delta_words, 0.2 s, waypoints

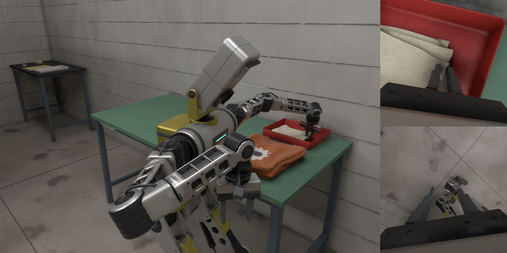R 111 518 647, 0 100 0, -99 0 -11, 59. L 666 678 1547, 13 90 42, 74 19 -64, 16. Base. Camera 1506, -1 36 93, 100 2 0

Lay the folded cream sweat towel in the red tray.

R right 0 L left 1 down 2 away 1 tipaway 1 tipleft 1 close 4 B500500500
